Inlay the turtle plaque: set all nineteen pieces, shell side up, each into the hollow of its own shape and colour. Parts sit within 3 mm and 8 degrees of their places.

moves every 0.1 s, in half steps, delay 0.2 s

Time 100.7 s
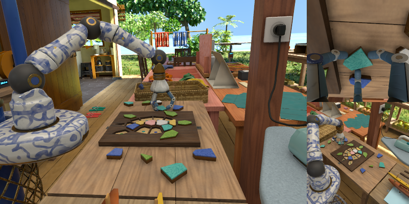C517 R503586504500600499554501584054t500465636i530517636m469518636e431487493

hold
Rt500501499i497499497m503499497
Rt500504496i496498497m505497496
Ri496498498
Rt500503498i496498499m504498499
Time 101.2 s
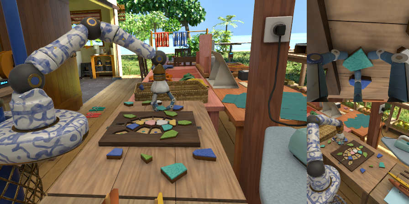C517 R503587504500600499554501584053t500465636i530517635m470517636e431488493

Rt500499502i499499499m501499499
Rt500502502i496498498m504497499
Rt500504500i495497497m506497497
Ri495497498m506497498
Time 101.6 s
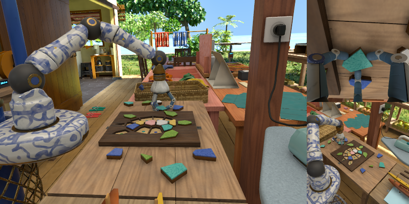C517 R503587504500600499554501584048t500467634i527516633m473516633e431488493

Rt500506496i494496498m507496497
hold
hold
R500490500t500505497i494497497
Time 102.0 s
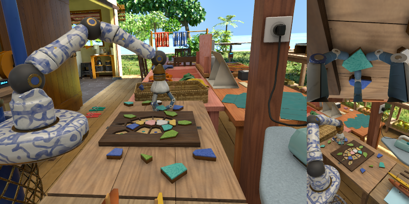C517 R503587504500600499554501584046t500468634i526515633m474515633e431488493

R499478498
R497464492501502502500
R491454482501504502500
R478452451500510500500e474458485
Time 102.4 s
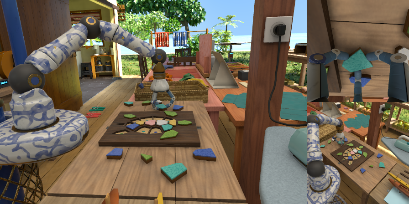C517 R503585504500600499554501584046t500468634i526515632m474515633e430487493

R463458420500518500500
R452474389500524500500
R446490371498528501500e472446459
R447504380498526501500e479460466
